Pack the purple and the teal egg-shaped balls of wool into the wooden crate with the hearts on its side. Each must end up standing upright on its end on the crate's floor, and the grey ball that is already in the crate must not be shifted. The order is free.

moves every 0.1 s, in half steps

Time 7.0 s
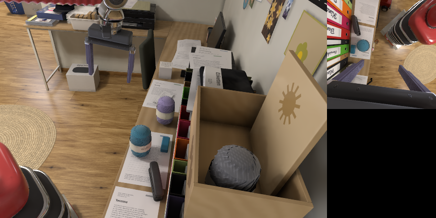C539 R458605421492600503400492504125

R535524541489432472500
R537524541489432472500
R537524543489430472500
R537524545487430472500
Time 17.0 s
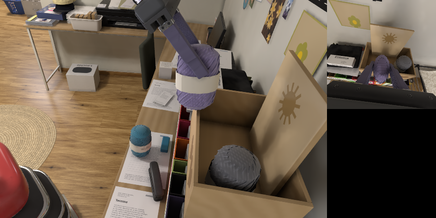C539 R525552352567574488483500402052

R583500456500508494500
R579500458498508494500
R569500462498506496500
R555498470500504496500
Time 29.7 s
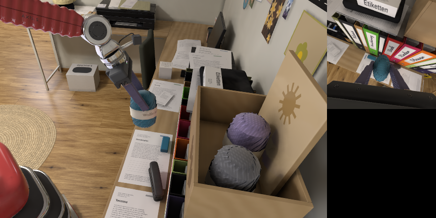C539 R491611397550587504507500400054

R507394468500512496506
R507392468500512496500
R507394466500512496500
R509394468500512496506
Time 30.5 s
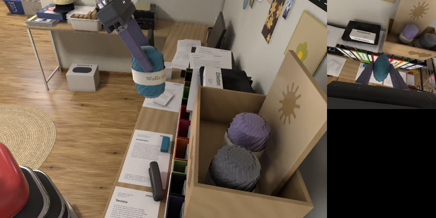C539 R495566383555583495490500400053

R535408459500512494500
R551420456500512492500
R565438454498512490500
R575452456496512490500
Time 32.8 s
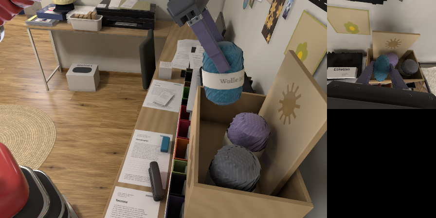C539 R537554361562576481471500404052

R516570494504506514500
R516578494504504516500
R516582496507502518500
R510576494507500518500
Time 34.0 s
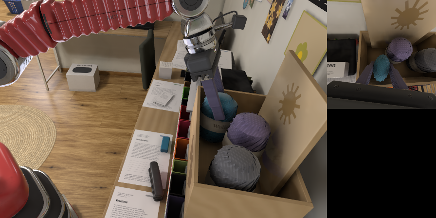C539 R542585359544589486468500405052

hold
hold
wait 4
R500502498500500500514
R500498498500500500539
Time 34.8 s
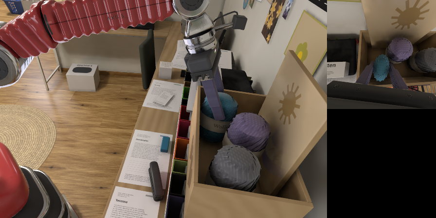C539 R542585359544589486469501405052

hold
R500498498
hold
hold
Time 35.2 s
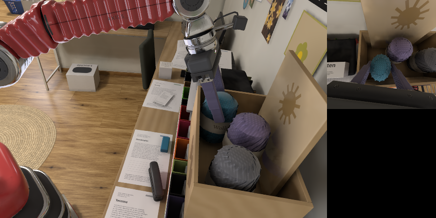C539 R542586359543589486468501405072

hold
hold
hold
hold
R496490500
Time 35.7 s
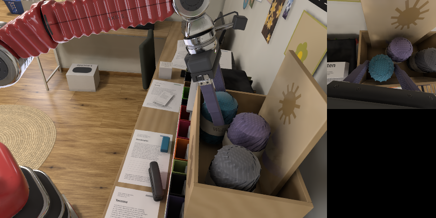C539 R542585359543589486468501405091

R492480502
R486466504498500498500
R480452507
R472432509498500496500
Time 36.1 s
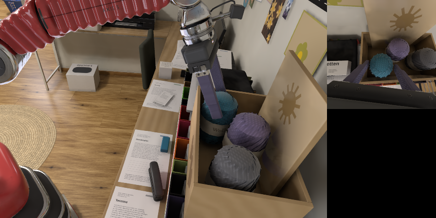C539 R539579360544588485469500405091

R468418509498500494500
R464408511498500492500
R460410513498500492511
R445422520
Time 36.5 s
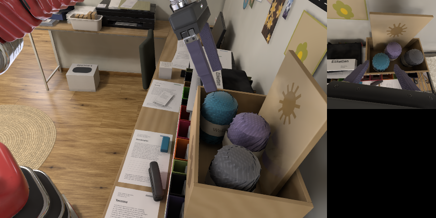C539 R532561362549586484469500405091

R429436524498500496522
R419456524
R415472527500500500529
R427482524
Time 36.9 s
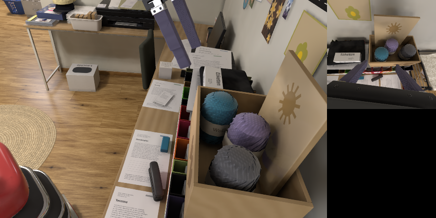C539 R515552367551585483469500405106

R443484520500500500515
R462490513
R476494507
R490498502
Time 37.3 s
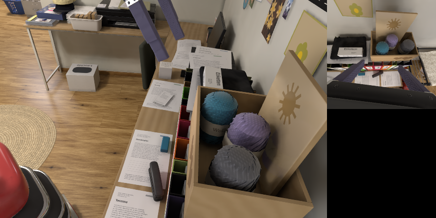C539 R506550370551584483469500405121

hold
hold
hold
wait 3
R498496500
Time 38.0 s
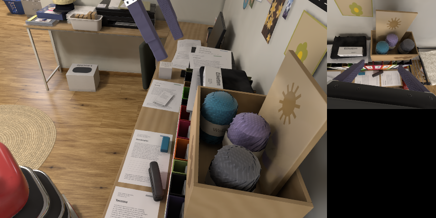C539 R506550371550585483469500405121

hold
hold
hold
hold
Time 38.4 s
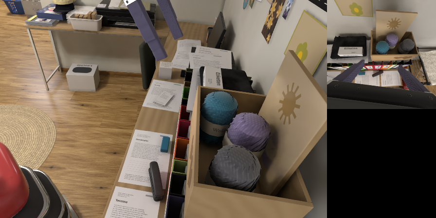C539 R506550371551585483469500405121

hold
hold
hold
hold
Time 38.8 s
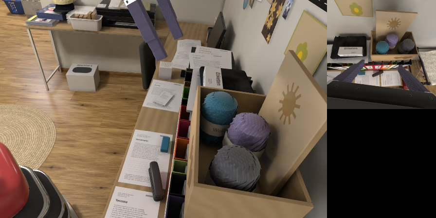C539 R506550371551585483469500405121

done
